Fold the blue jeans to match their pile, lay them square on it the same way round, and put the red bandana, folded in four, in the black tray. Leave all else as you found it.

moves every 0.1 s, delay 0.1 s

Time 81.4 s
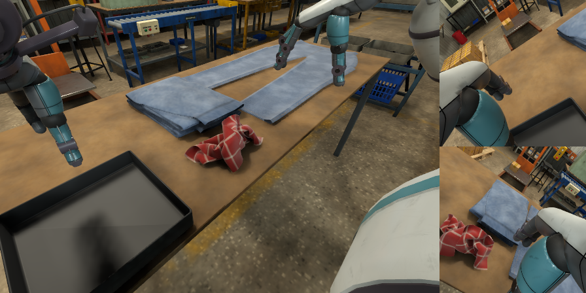C540 R550545371500600500427500569119t521486652i530630654m506630655e644570323 L428558326500600500572500431119t522514652i530370654m506370654e369518223 E454541

hold
R500498500 L500498500e501505503
R500493500e496498503 L501492500e500513505
R500486499e494495505 L501486500e501515506
R500480499e494489506 L500480500e503510506
R500475500500500500500e495482506 L500474499e504505506
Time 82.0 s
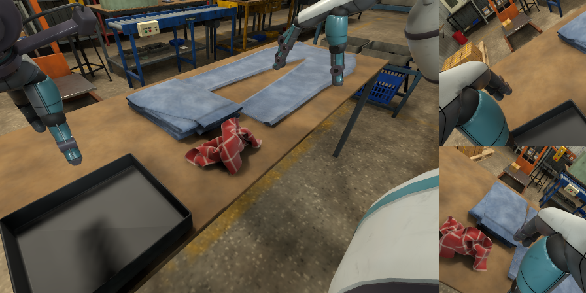C540 R549545371500600500428499569119t521486652i530630654m506630655e642573325 L428558326500600501572500431119t522514652i530370654m506370654e368525225 E454541

R500470500e495478508 L500469499e505502507
R500474500e496479506 L500474500500500501500e505498505
R500478500e497481503 L500479501e505495504
R500478500e498481502 L500478501e505493503
R500476500e498480502 L500477500e505492502
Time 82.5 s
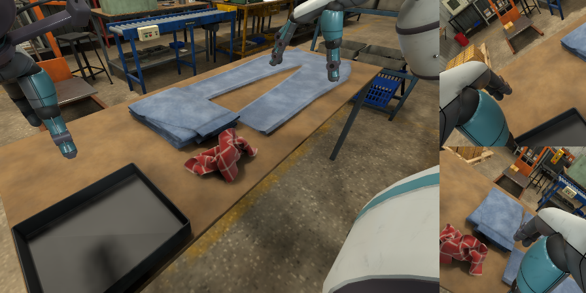C540 R547543373499600500428499569119t521486652i530630654m506630655e638575330 L426556328499600501572501431119t522514652i530370654m506370654e369537230 E454541

R500475500e497479503 L500475500e505491502
R500475500e497479503 L500475500e505491503
R500475500e498478503 L500475501e506490503
R500476500e498479502 L500477500500500500500e506491503
R500477500e498480502 L500477500e506492502
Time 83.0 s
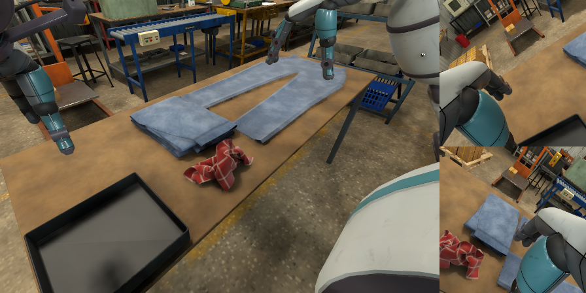C540 R545543375500600500428499569119t521486652i530630654m506630655e634576334 L424555330499600501572501431119t522514652i530370654m506370654e369545234 E454541

R499477500e497481502 L500478500e507493503
R499479500e497482501 L500480500e508496503
R499484501e497485499 L500485500e508499502
R500491501e497493500 L500492500e508506503
R500498501e497499501 L500500500499500500500e505508503
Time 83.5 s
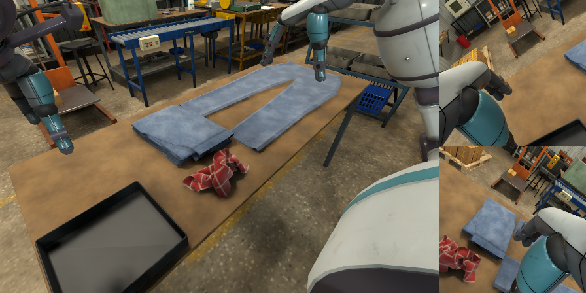C540 R542546378499600500428499569119t521486652i530630654m506630655e630579337 L421558333500600501572501431119t522514652i530370654m506370654e371555237 E454541

Re498501501
L500499501500500500500
hold
R500499499
hold
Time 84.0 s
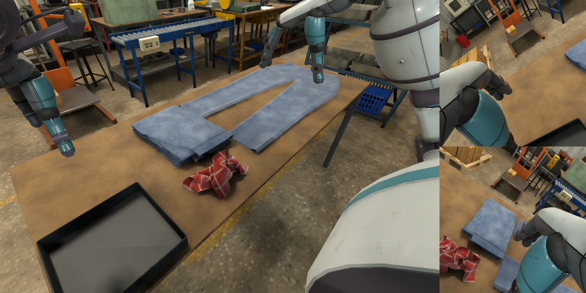C540 R542546378500600500428499569119t521486652i530630654m506630655e629580337 L421559333500600500572500431119t522514652i530370654m506370654e372557238 E454541

hold
B500499500
B500497500
B500495500
B501494500
B501493500
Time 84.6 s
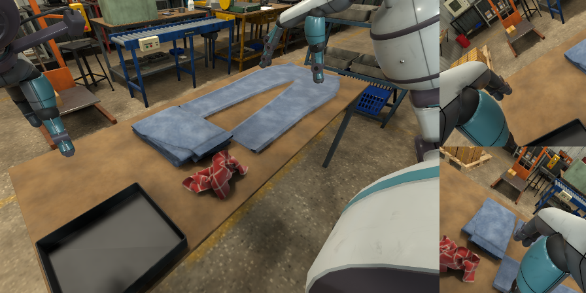C540 R542546378500600501428499569119t521486652i530630654m506630655e629580337 L421559333500600500572500431119t522514652i530370654m506370654e372557238 E454541

B501492500
B500490500
B500489500
B501487500
B501486500
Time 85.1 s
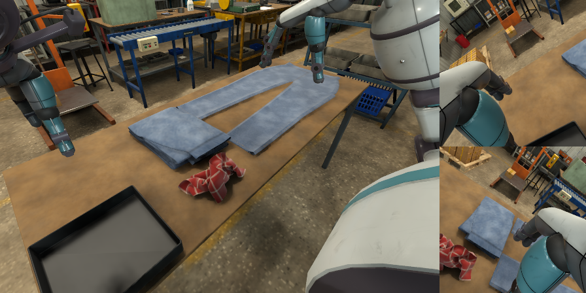C540 R542546378500600501428499569119t521486652i530630654m506630655e630580337 L421559333500600500572500431119t522514652i530370654m506370654e372557238 E454541

B501485500
B501484500
B502482500
B502481500
B501480500
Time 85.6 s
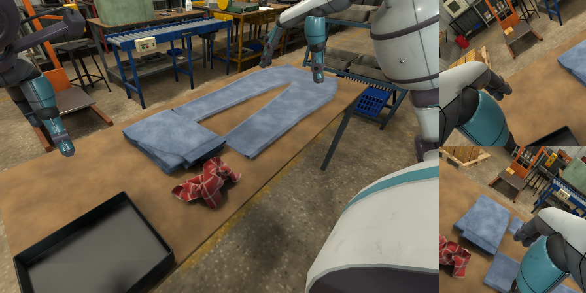C540 R542546378500600501428499569119t521486652i530630654m506630655e629580337 L421559333500600500572500431119t522514652i530370654m506370654e372557238 E454541

B501479500
B501477500
B502476499
B502475499
B502474500
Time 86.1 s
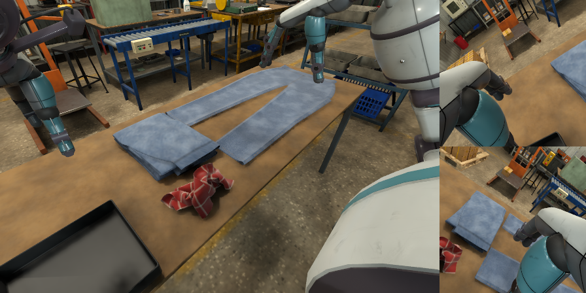C540 R542546378500600501428499569119t521486652i530630654m506630655e629580337 L421559333500600500572500431119t522514652i530370654m506370654e372557238 E454541

B502472500
B502471500
B502470500
B502470500
B502469500
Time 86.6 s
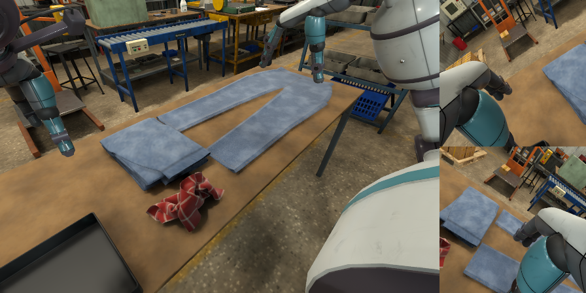C540 R542546378500600501428499569119t521486652i530630654m506630655e629580337 L421559333500600500572500431119t522514652i530370654m506370654e372557238 E454541

B502467500
B503466500
B503465500
B503465500
B502464500
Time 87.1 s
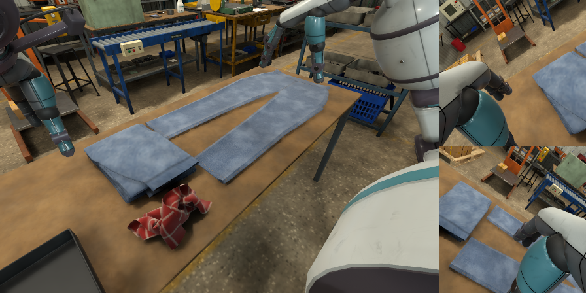C540 R542546378500600501428499569119t521486652i530630654m506630655e629580337 L421559333500600500572500431119t522514652i530370654m506370654e371557238 E454541

B502463499
B502462499
B503462500
B503461500
B503460500
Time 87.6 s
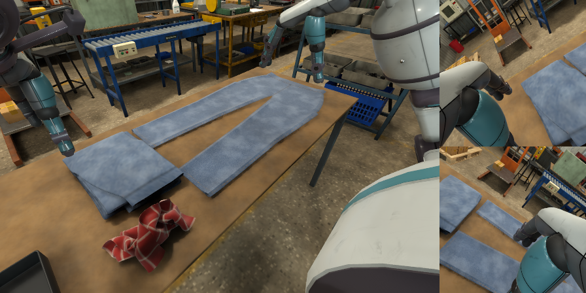C540 R542546378500600501428499569119t521486652i530630654m506630655e629580337 L421559333500600500572500431119t522514652i530370654m506370654e371557238 E454541

B503459500
B503459500
B503459500
B503458500
B503457500
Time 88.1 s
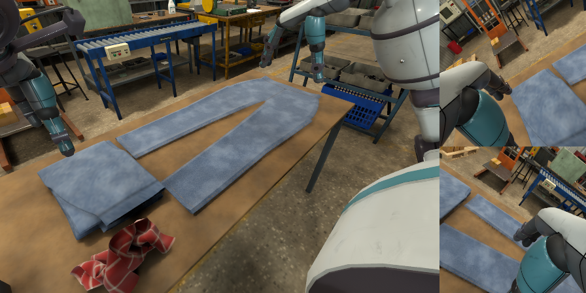C540 R542546378500600501428499569119t521486652i530630654m506630655e629580337 L421559333500600500572500431119t522514652i530370654m506370654e371557238 E454541

B503457499
B503457499
B503456500
B503456500
B503456500
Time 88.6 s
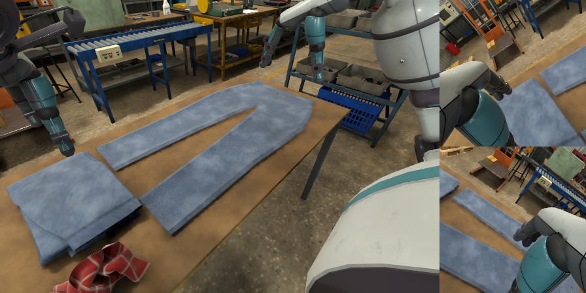C540 R542546378500600501428499569119t521486652i530630654m506630655e629580337 L421559333500600500572500431119t522514652i530370654m506370654e372557238 E454541

B503456500
B503455500
B503455500
B503455499
B503456500
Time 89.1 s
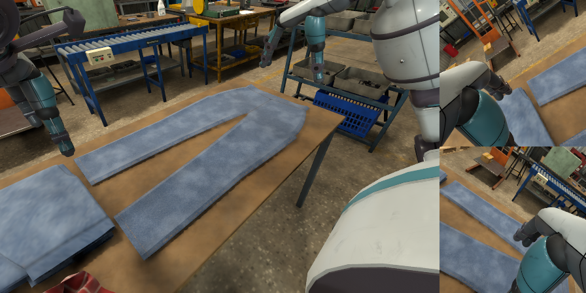C540 R542546378500600501428499569119t521486652i530630654m506630655e629580337 L421559333500600500572500431119t522514652i530370654m506370654e372557238 E454541

L500500500 B503456500
B503456500
B503455499
B503455500
B503456500
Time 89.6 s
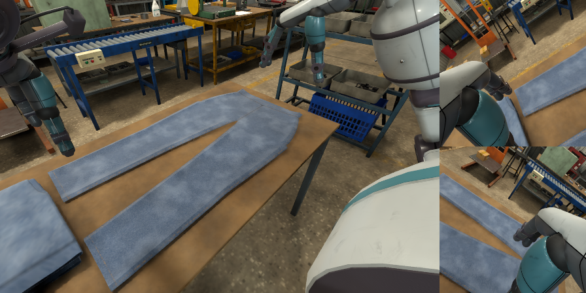C540 R542546378500600501428499569119t521486652i530630654m506630655e629580337 L421559333500600500572500431119t522514652i530370654m506370654e372557238 E454541

B503456500
B503456499
B504457500
B504458500
B503458500
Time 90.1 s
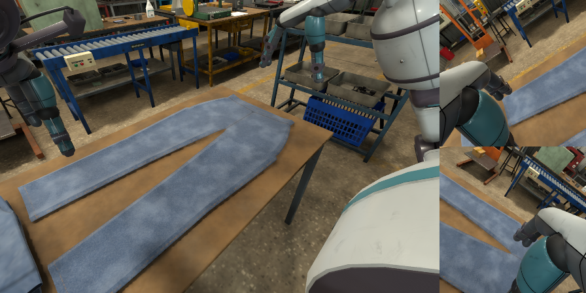C540 R542546378500600501428499569119t521486652i530630654m506630655e629580337 L421559333500600500572500431119t522514652i530370654m506370654e372557238 E454541

B502458500
B503458500
B503459500
B503459499
B503460500
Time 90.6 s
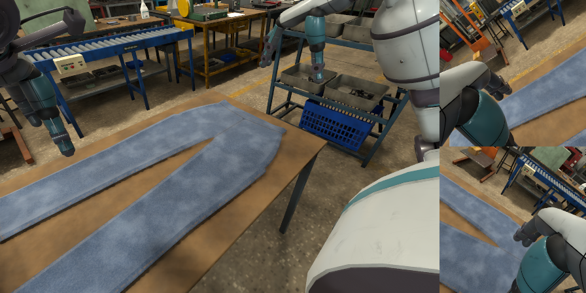C540 R542546378499600501428499569119t521486652i530630654m506630655e629580337 L421559333500600500572500431119t522514652i530370654m506370654e371557238 E454541

B503461500
B502462500
B502462499
B503463500
B503464500
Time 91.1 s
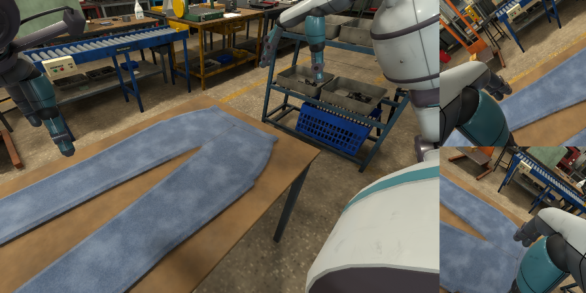C540 R542546378500600501428499569119t521486652i530630654m506630655e629580337 L421559333500600500572500431119t522514652i530370654m506370654e372557238 E454541

B503465500
B502466500
B502467500
B502467500
B502468499
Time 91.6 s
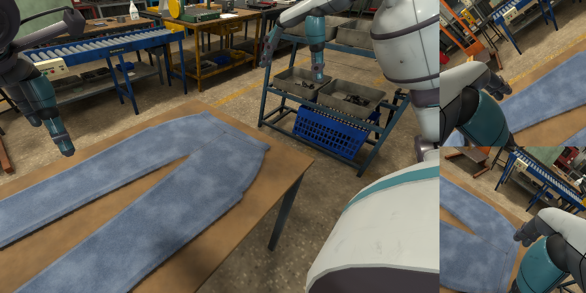C540 R542546378500600500428499569119t521486652i530630654m506630655e629580337 L421559333500600500572500431119t522514652i530370654m506370654e372557238 E454541

B502469500
B502471500
B502472500
B502473499
B502474500
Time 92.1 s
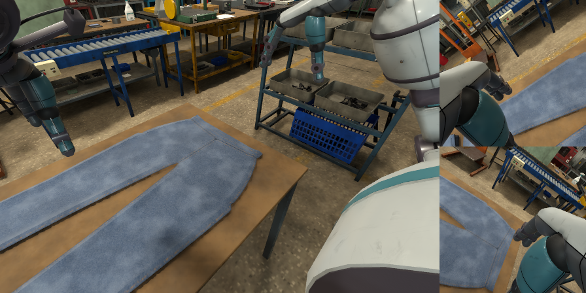C540 R542546378500600500428499569119t521486652i530630654m506630655e629580337 L421559333500600500572500431119t522514652i530370654m506370654e372557238 E454541

B502475500
B502476500
B502477500
B501478500
B501480500
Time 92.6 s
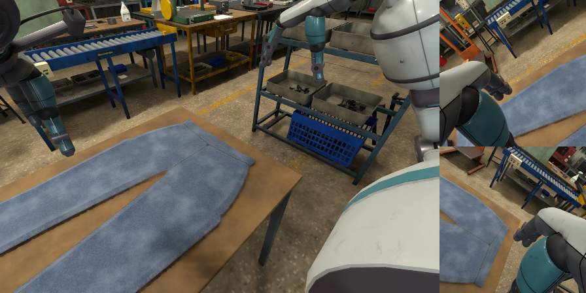C540 R542546378500600500428499569119t521486652i530630654m506630655e629580337 L421559333500600500572500431119t522514652i530370654m506370654e372557238 E454541

B501481500
B502483500
B501484500
B501485500
B501486500
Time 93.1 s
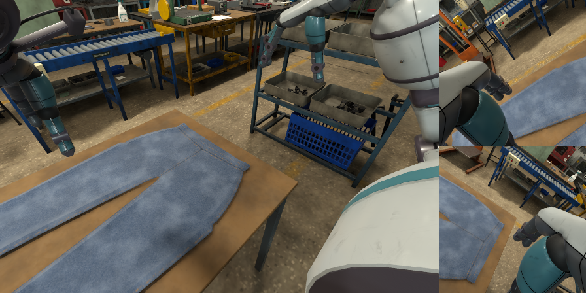C540 R542546378499600500428499569119t521486652i530630654m506630655e629580337 L421559333500600500572500431119t522514652i530370654m506370654e371557238 E454541

B501487500
B501489500
B501490500
B501492500
B500493500
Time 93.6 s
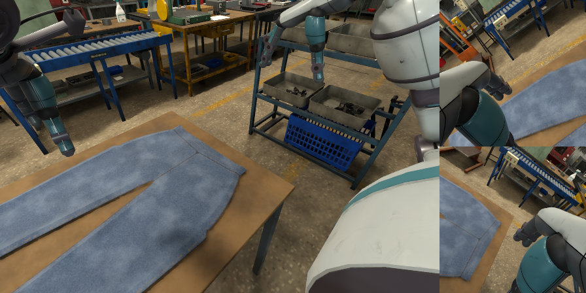C540 R542546378499600500428499569119t521486652i530630654m506630655e629580337 L421559333500600500572500431119t522514652i530370654m506370654e371557238 E454541

B500495500
B500496500
hold
B500499500
hold
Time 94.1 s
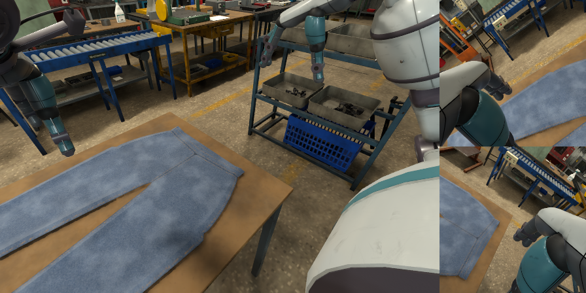C540 R542546378499600500428499569119t521486652i530630654m506630655e629580337 L421559333500600500572500431119t522514652i530370654m506370654e371557238 E454541

hold
hold
hold
E513501
E540502
E575504
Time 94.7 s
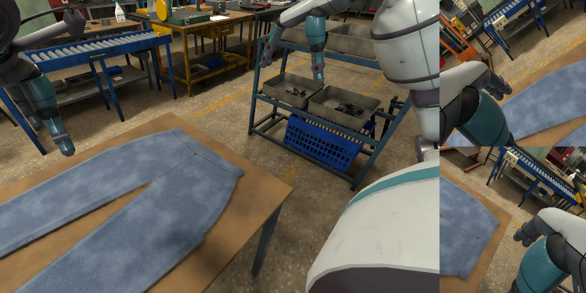C540 R543546378500600501428499569119t521486652i530630654m506630655e630580336 L422559333500600500572500430119t522514652i530370654m506370654e372557239 E454541

E608506
E627507
E630507
E616506
E585504
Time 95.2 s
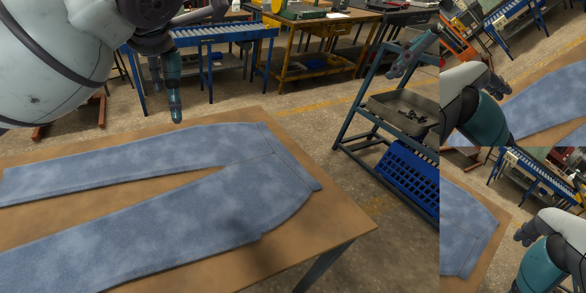C542 R609546339500600501470499595119t521486652i530630654m506630655e665579261 L481559359500600500530500404119t522514652i530370654m506370654e392557300 E483542

hold
hold
hold
hold
hold
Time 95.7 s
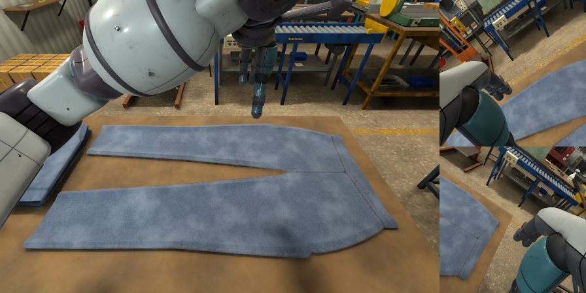C543 R636545303500600501499499600119t521486652i530630654m506630655e667579212 L519558359500600500501500400119t522514652i530370654m506370654e417556329 E500543

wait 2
R498505501t500503501i500497501m500497500 L491502500t500497501i500503501m500503500e486493497
R495510502t500506501i500494501m500493500e499501492 L481505500t500494501i500506501m500507500e471485493
R491516504t500509501i500491501m500490500e499501486 L468508500t500491501i500509501m500510500e455478488
R489519504t500511501i500490500m500489500e498503487 L460510499t500490500i500510500m500511500e446475482
R488523505t500511500i500490500m500489500 L453512499t500489500i500510500m500511500e439469475
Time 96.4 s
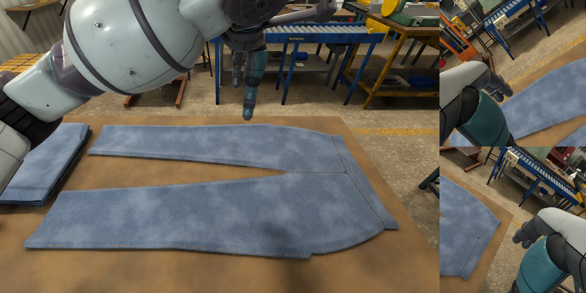C543 R634549304500600501499499600111t521492653i530623655m506624654e666579209 L513560359500600501500501400110t522508653i530377655m506376654e407551326 E500543

R488524506t500511500i500490500m500489500 L451513500t499489500i500510500m500511500e440475471
R488526506t500510500i500489500m500489500 L451514500t499489500i500511500m500511500e447493470
R488526506t500510500i500489500m500489500 L452515500t500489500i500511500m500511500e452506469
R487526506t500511500i500489500m500489500 L452516500t500489500i500511500m500511500e456510468
R488525506t500510500i500490500m500489500 L452517499t500489500i500510500m500511500e458510466
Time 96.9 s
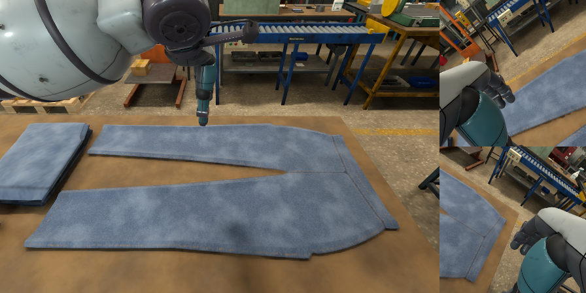C543 R628561307500600500499500600078t521508653i530606655m506607654e664585205 L489567359500600501500501400077t521491653i530394655m506393654e379544313 E500543

R488525505t500508500i500496500m500495500 L453518499t500497500i500502500m500501500e461511465
R489524505500500500500t500502500i500496500m500496500 L454517499t501486499i500509499m500505499e462508463
R488525505t500502500 L455518499t500501500i500502500m500502500
R489525505i500497500 L456518499t500498500e469512463
R489525505t500509499i500493499m500496499 L456518499i500499500e471513462
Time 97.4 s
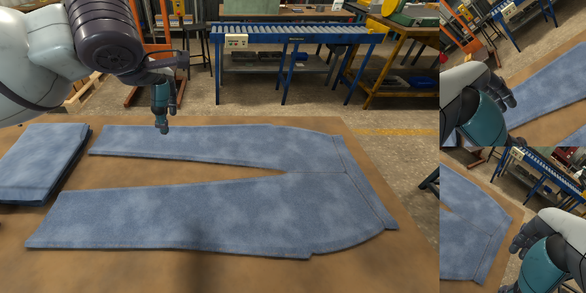C543 R622574310500600500499500600058t522518654i530597655m506597655e662590202 L465576358500600500500500400052t522477653i530406654m506403654e359549294 E500543

R489525506t500501500i500499500m500499500 L456520498e472509460
R489523506500500500500i500501500 L456520496e473503458
R490523505t500497500m500502500 L456520493e474500456
R490523505m500501500 L456520489e472498451
R489523505 L455521486e474497448
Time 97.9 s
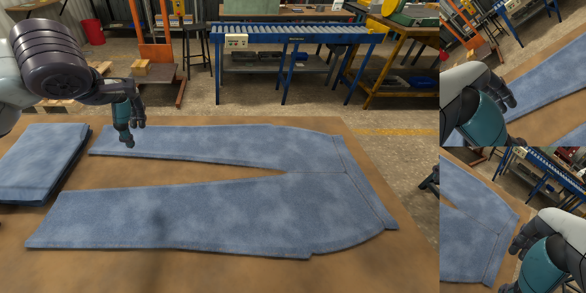C543 R617586313500600500499500600054t521521653i530595655m506595654e660593200 L443586357500600500500500400055t521480653i530405654m506404654e344553273 E500543

R489521506 L456521482e476494446
R490521506 L456522480e479491445
R490522505 L457523477e482486445
R490522505 L459523476
R491523505 L462524474
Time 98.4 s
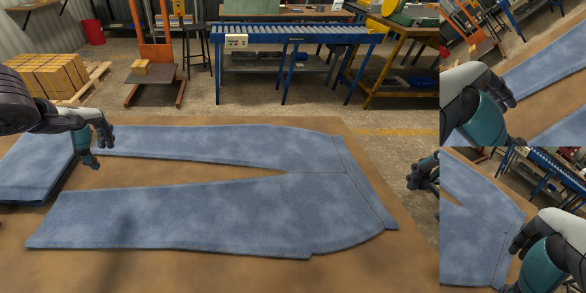C543 R612598315500600500499500600055t521520653i530595655m506596654e659596198 L421597348500600500500500400055t521480653i530405654m506404654e332549246 E500543

R491524504 L464525474
R491526503 L468527474
R491527503 L471528474
R491529503 L474530474
R492531502 L477531474
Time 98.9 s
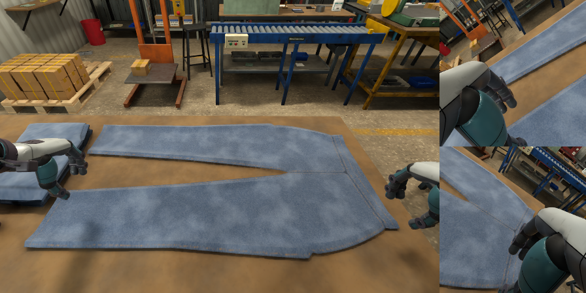C543 R607610317500600500499500600055t521520653i530595655m506596654e657598197 L403610335500600501500501400055t521480653i530405654m506404654e328540221 E500543

R492534501 L479533473
R492535501 L481535472
R492535501 L484535472
R493533501 L487533474
R495528500 L490527479
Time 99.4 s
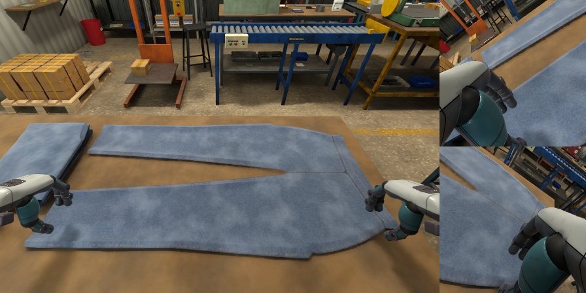C543 R603627318500600500499500600055t521520653i530595655m506596654e652604193 L393627321500600501500501400055t521480653i530405654m506404654e328533207 E500543

R497521500 L494521484
R498511500 L497512491
R499504500
hold
hold
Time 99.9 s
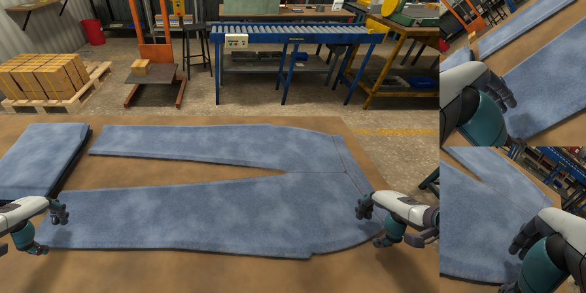C543 R601636318500600500500500600055t521520653i530595655m506596654e650607191 L390636314500600501500501400055t521480653i530405654m506404654e329531204 E500543

hold
R500501500 L500501500
R500503500 L500503500
R500506500499500499500 L500506500499499500500
R500506500 L500507500
R500506500 L500506500
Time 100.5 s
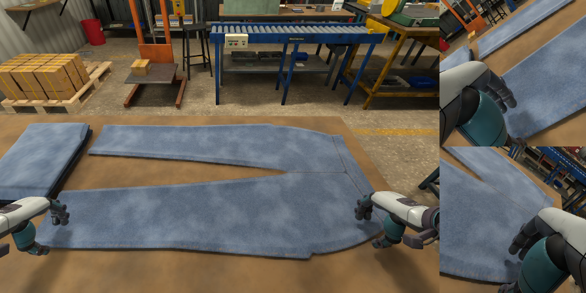C543 R601637318500600500499500600055t521520653i530595655m506596654e649608191 L390637314500600500501500400055t521480653i530405654m506404654e328531205 E500543

R500506500 L500506500
R500506500 L500506499
R500505500 L500505500
hold
L500501500
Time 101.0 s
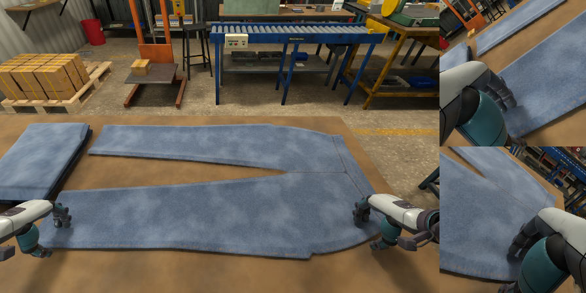C543 R601640318500600499500501600055t521520653i530595655m506596654e649608190 L390640314500600500501500400055t521480653i530405654m506404654e328532206 E500543

hold
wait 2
R500502500 L500501500
R500503500 L500502500
R500503500 L500503500
R501503500 L500503500
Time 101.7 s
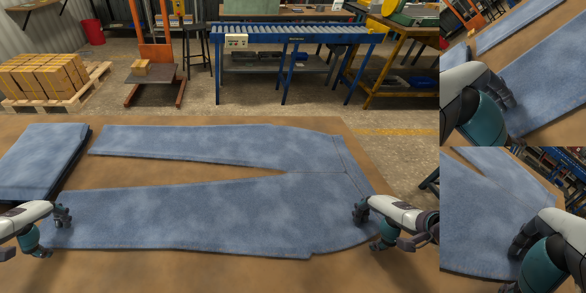C543 R601641318500600499499501600055t521520653i530595655m506596654e649609190 L390641314500600500501500400055t521480653i530405654m506404654e328533206 E500543

R501503500 L500503500
R500503500 L500503500
R500503500 L500503500
R500503500i500501500 L500503501
L500503500
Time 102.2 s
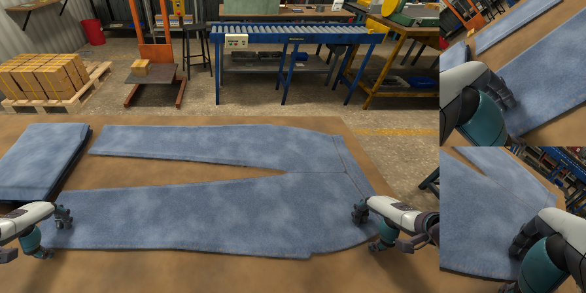C543 R601642319500600500499500600054t521520653i530595655m506595654e648609189 L390642314500600500501500400055t521480653i530405654m506404654e328533207 E500543

Li500499500
Rm500501501
R500503500
hold
L500503501i500499501
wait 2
Ri501502500
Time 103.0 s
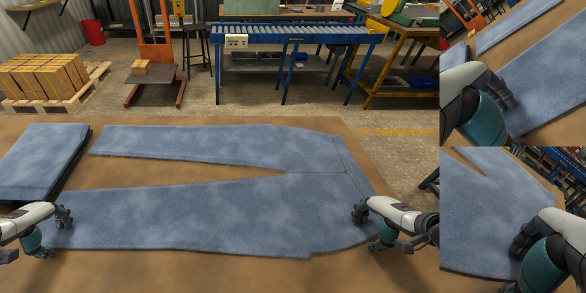C543 R601642319501600501499499600054t521520653i530595655m506595654e648609189 L390642314500600501501501400055t521480653i530405655m506404654e328533207 E500543

Li501498500m499500501
hold
Rm499501501 L500503500
Li501497500
R500503500500500500500t500503500i500498500m500498500 L500503500500500500500t500497500i500503500m500503500
R500504499502500501500t500505500i500496500m500495500 L500504500502500500500t500495500i500505500m500505500
R500505499505500501500i500496500m500495500 L499504499504500500500m500505500
R500505498506500501500t500504500i500495500m500495500 L499504498505501500500t500496500i500505500m500505500
R500505498505500500500i500496500m500495500 L499505498505500500500t500496500i500505500m500505500
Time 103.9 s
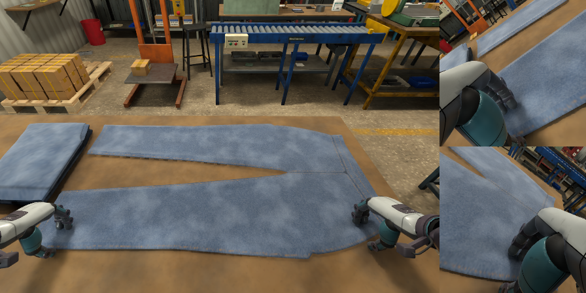C543 R601642319500600504499496600049t521523653i530593654m506592655e646610186 L390642314500600504501504400049t521477653i530408655m505408655e328533206 E500543

R501505500t500504500i500495500m500495500 L500505500504500500500t499496500i500505500m500505500
R500504501502500500500t500503500i500496500m500495500 L500504501i500505500m500505500
R500504502t500503500i500496500m500495500 L499504502t500496500i500505500m500505500
Rt500504500i500496500m500495500 L499503502i500505500m500505500
Rt500505500i500496500m500495500 Lt500495500i500505500m500505500
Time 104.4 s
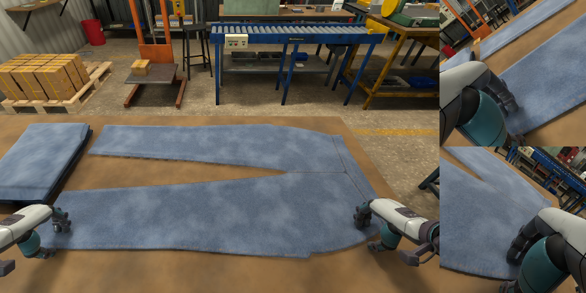C543 R601641318499600508499492600040t521525653i530586654m506585654e644611183 L390642314500600508500508400039t521475653i530416655m506415655e328532205 E500543

R500503501i500496500m500495500 Lt500494500i500505500m500505500
Rt500506500i500496500m500495500 L499502502t500494500i500505500m500505500
R500503502t500506500i500496500m500495500 Lt500493500i500505500m500505500
Rt500506500i500496500m500495500 Lt500493500i500506500m500505500
Rt500507500i500495500m500495500 Lt500493500i500506500m500505500
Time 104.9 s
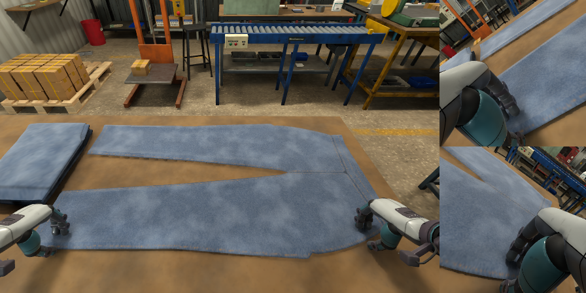C543 R601641318499600508499492600031t521528653i530580654m506577655e644611183 L390642314500600508500508400027t522471654i530423655m506423655e328532205 E500543

Rt500507500i500495500m500495500 Lt500493500i500506500m500505500
R500503501t500508500i500495500m500495500 Lt500492500i500506500m500505500
Rt500508500i500495500m500495500 Lt500492500i500506500m500506500
Rt500508499i500495500m500495500 Lt500492499i500506500m500506500
Rt500508499i500495500m500495500 L500503501t500491499i500507499m500506499
